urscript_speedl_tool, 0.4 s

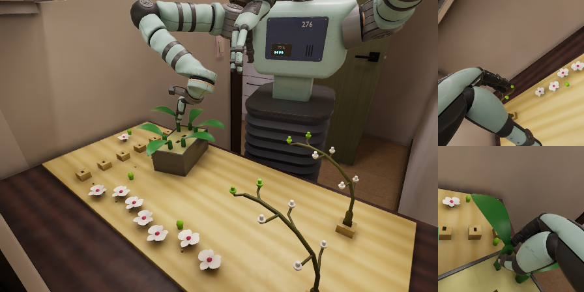R -153 334 789, -38 93 -5, -23 -4 97, 1, tips 13 31 104, 14 52 105, 6 38 53. L 50 97 525, 0 100 0, 41 0 91, 81, tips 13 10 103, 18 -89 104, 3 -89 105. Base. Camera 474, -1 49 87, 100 3 0

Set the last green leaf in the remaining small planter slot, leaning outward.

speedl(in_tool([-0.012, 0.001, 0.024, 0.00, 0.00, 0.00]), a=5) # right
rq_move(255) # right
set_thumb([0.003, -0.004, 0.003]) # right
set_index([0.000, 0.000, 0.000]) # right
set_middle([0.000, 0.000, 0.000]) # right
speedl(in_tool([0.000, 0.000, 0.000, 0.00, 0.00, 0.00]), a=5) # left
rq_move(0) # left
set_thumb([0.000, 0.000, 0.000]) # left
set_index([0.000, 0.000, 0.000]) # left
set_middle([0.000, 0.000, 0.000]) # left
set_base([0.000, 0.000, 0.000])
